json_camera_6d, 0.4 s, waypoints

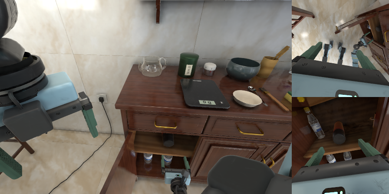R 149 330 693, 5 -45 89, 100 4 -3, 108. L -152 88 226, 0 81 59, 79 -37 49, 110. Camera 756, 0 -81 -59
{"right": {"position": [0.149, 0.330, 0.693], "rotation": [0.023, -0.894, -0.447, 0.999, 0.042, -0.032], "gripper": 0.108}, "left": {"position": [-0.152, 0.088, 0.226], "rotation": [-0.612, -0.467, 0.637, 0.790, -0.365, 0.492], "gripper": 0.110}}

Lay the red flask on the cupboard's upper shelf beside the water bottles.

{"right": {"position": [0.149, 0.332, 0.691], "rotation": [0.025, -0.889, -0.457, 0.999, 0.043, -0.030], "gripper": 0.108}, "left": {"position": [-0.152, 0.087, 0.226], "rotation": [-0.613, -0.469, 0.636, 0.790, -0.363, 0.493], "gripper": 0.110}}
